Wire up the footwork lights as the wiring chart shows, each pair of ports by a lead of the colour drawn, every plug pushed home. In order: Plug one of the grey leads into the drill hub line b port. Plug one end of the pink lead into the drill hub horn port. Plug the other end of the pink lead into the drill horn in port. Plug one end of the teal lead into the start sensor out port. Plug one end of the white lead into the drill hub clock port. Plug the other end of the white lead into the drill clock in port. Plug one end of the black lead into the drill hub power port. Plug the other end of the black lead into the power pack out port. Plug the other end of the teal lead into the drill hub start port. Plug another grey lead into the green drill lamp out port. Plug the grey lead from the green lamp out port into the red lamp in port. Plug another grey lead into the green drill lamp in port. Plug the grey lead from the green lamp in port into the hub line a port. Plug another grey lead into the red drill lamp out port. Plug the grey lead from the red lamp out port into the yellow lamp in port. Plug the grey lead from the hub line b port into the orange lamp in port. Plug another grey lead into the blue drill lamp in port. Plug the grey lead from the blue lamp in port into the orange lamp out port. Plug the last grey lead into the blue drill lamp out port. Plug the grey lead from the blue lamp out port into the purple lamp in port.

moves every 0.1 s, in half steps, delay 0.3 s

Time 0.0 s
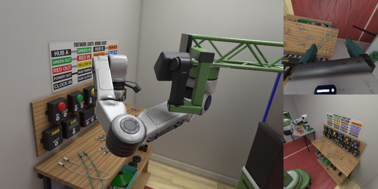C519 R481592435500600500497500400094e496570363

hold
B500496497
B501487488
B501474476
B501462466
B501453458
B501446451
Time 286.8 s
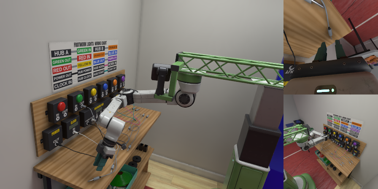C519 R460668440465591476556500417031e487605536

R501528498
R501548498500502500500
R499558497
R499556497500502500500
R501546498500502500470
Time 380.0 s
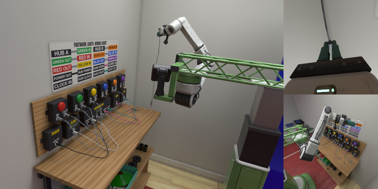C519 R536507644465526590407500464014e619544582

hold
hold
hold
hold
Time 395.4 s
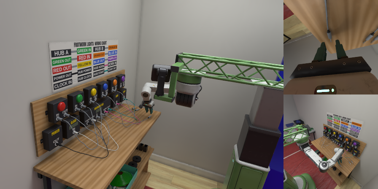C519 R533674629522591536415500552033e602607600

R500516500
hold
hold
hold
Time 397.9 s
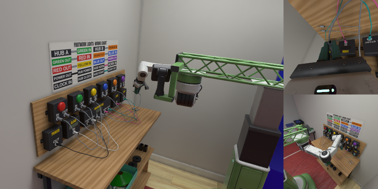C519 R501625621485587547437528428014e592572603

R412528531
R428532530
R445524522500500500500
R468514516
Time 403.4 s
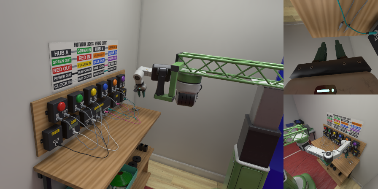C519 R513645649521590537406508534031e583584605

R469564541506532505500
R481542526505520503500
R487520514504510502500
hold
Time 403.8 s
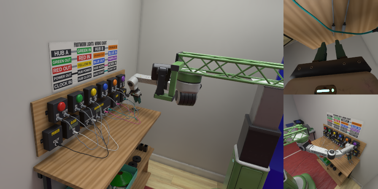C519 R507662659528591531422503562031e564596604

hold
hold
hold
R500512500
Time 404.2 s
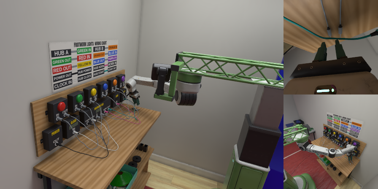C519 R504668663530590530429500570031e556599603

R500528500
R501548498
R501558498
R501556498
R500546500499500502470
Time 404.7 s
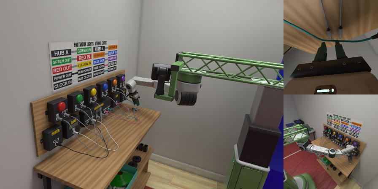C519 R504671663530590530428500570031e555601602

R502528501
R500516500
hold
hold
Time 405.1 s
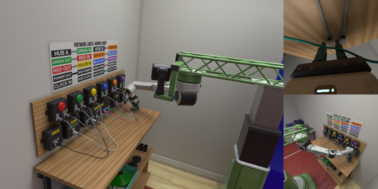C519 R504682663530591530428500570031e553606601

hold
hold
hold
hold
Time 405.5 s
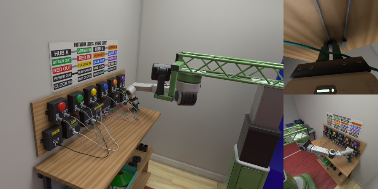C519 R504684663529591530428500570015e553608600

R505496504
R511494510
R523490522
R532490531
R539484539
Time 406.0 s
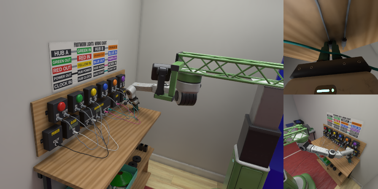C519 R505684664529591530428500570014e553607600

R539476539
R530452530
R518430518
R509412509
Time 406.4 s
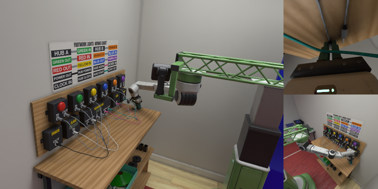C519 R511681670529591530428500570014e555606601

R504404502
R513402495501500498500
R531408491
R557418483502500496500e578460509
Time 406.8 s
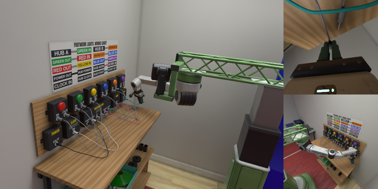C519 R515669674529591530428500569014e560599603

R575422478504500497500
R577416475504496495500
R564404473505492494500
R543390476506486492500
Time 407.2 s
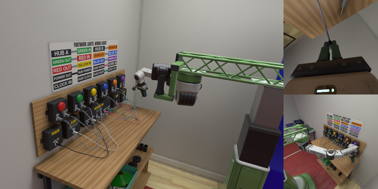C519 R521650672530590532428500569014e570589605

R527380477506484492500
R518374477507482495500e535430483
R518372477507482495500e535432479
R519372478508482493500e532430475
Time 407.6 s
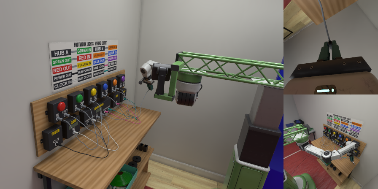C519 R534630667531587538424499565014e588577604

R515370478508480493500e526428473
R512368484511478492500
R510366489512478493500
R504364497517476493500
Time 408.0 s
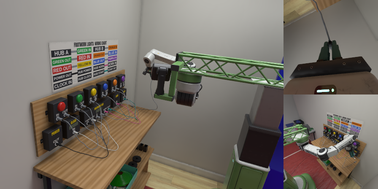C519 R538600661529583548415500552014e595562600

R501366503519476493500
R498378504519478493500
R498394504516480494500e504474482
R498410504513482495500e503494495
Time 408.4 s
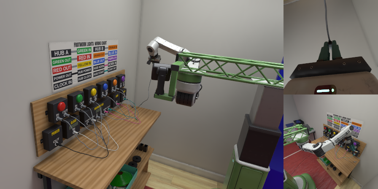C519 R540572660524576560407500537014e599547593

R498424504511486496500
R498428504512486497500e500486491
R498428504512486499500e499494497
R499428502512486499500e499494497
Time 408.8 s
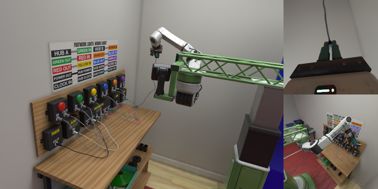C519 R539551660517568571403500524014e600540589

R497426501512486499500e496494498
R497422501512486497500e492494498
R496416503514484498500e488496501
R496408503516484499500e487492498
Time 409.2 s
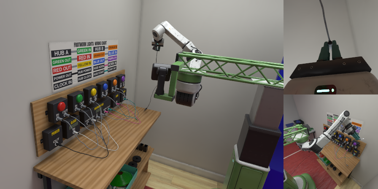C519 R539536661511562578401500514014e600538587

R496406503515484501500e485492499
R497422501512486499500e484496501
R497448501509490500500e488496501
R499474502
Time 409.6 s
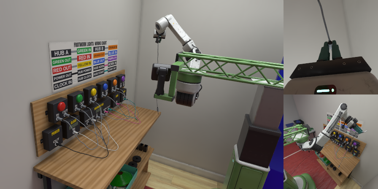C519 R538518661502554584400500502014e598537587

hold
hold
hold
hold
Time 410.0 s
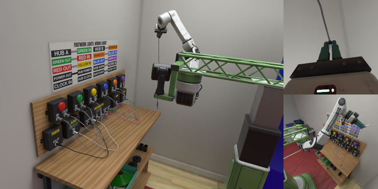C519 R538508662497550586400500496014e595535587

R501500498500498500500
hold
hold
hold
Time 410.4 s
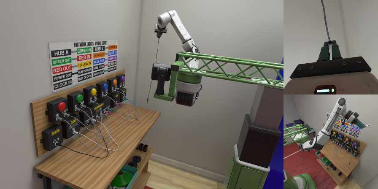C519 R538508662497550587400500496014e595535587

hold
hold
hold
hold
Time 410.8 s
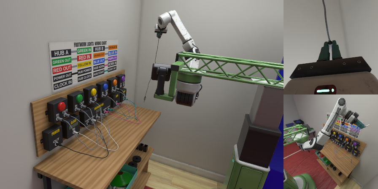C519 R538508662496550586400500496014e596535587

hold
hold
hold
hold
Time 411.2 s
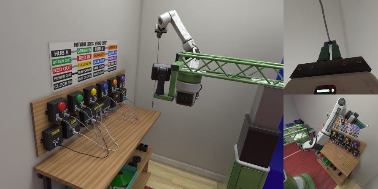C519 R538508662496550586400500496014e596535587

hold
hold
hold
hold
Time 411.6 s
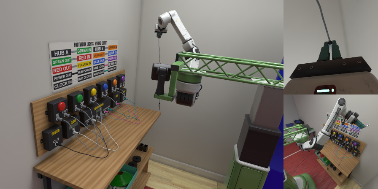C519 R538508662496550586400500496014e596535587

hold
hold
hold
hold
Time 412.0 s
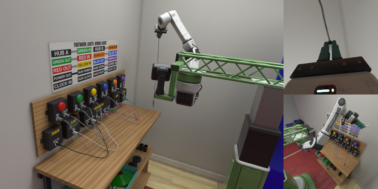C519 R538508662496550586400500496014e596535587

hold
hold
hold
hold
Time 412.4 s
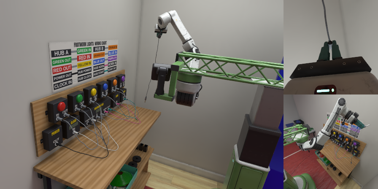C519 R538508662496550586400500496014e596535587

hold
hold
hold
hold
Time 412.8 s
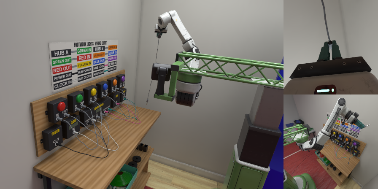C519 R538508662496550586400500496014e596535587

hold
hold
hold
hold
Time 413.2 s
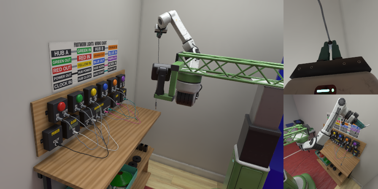C519 R538508662496550586400500496014e596535587

hold
hold
hold
hold
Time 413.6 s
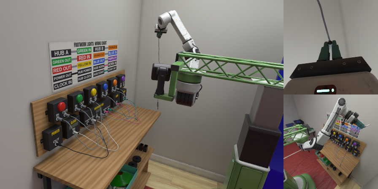C519 R538508662496550586400500496014e596535587

hold
hold
hold
hold
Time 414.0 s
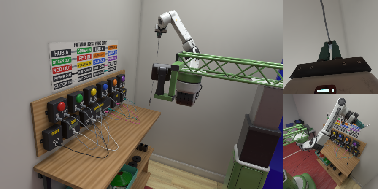C519 R538508662496550586400500496014e596535587

hold
hold
hold
hold
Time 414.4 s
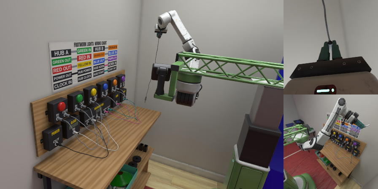C519 R538508662496550586400500496014e596535587

hold
hold
hold
hold
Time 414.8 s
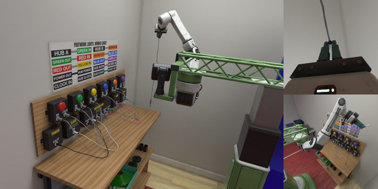C519 R538508662496550586400500496014e596535587

hold
hold
hold
hold
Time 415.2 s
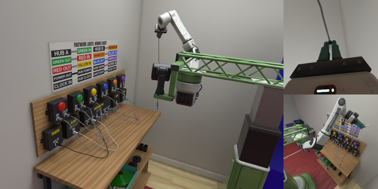C519 R538508662496550586400500496014e596535587

hold
hold
hold
hold
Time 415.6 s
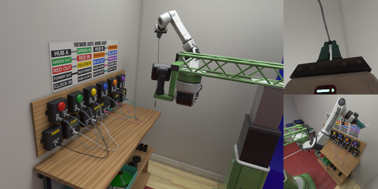C519 R538508662496550586400500496014e596535587

hold
hold
hold
hold
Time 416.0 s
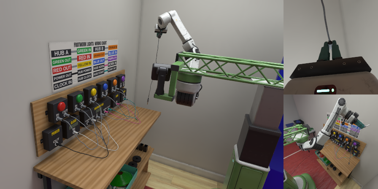C519 R538508662496550586400500496014e596535587

hold
hold
hold
hold
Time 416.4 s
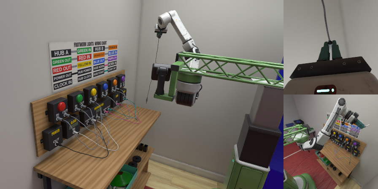C519 R538508662496550586400500496014e596535587

hold
hold
hold
hold
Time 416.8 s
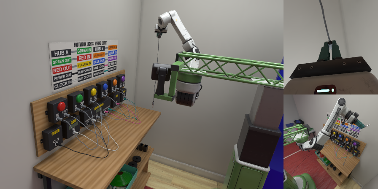C519 R538508662496550586400500496014e596535587

hold
hold
hold
hold
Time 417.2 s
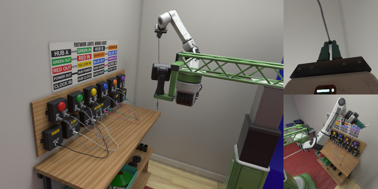C519 R538508662496550586400500496014e596535587

hold
hold
hold
hold
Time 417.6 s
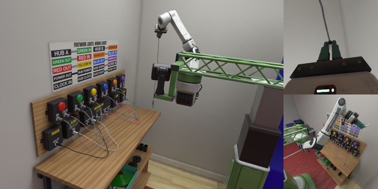C519 R538508662496550586400500496014e596535587

hold
hold
hold
hold
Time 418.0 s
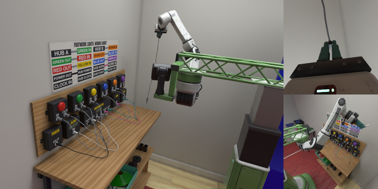C519 R538508662496550586400500496014e596535587

hold
hold
hold
hold
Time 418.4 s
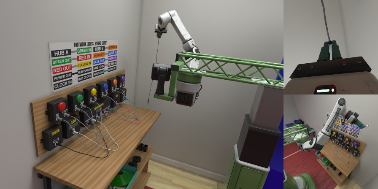C519 R538508662496550586400500496014e596535587

hold
hold
hold
hold
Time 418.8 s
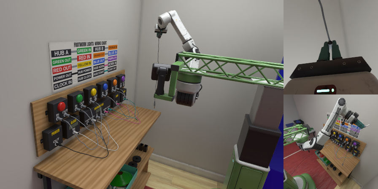C519 R538508662496550586400500496014e596535587

hold
R498500499
R495502497500496500500
R489504495500492500500
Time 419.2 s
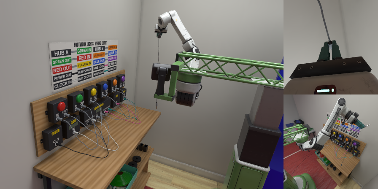C519 R538508662496550586400500496014e596535587

R488506492500490500500
R485508490500488500500
R484508492500486500500
R484508492500486500500
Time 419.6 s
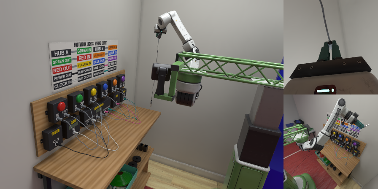C519 R536509661493550586400500492014e596536587

R485508490500486500500
R483510489500486500500
R484510492500486500500
R482508491500486500500
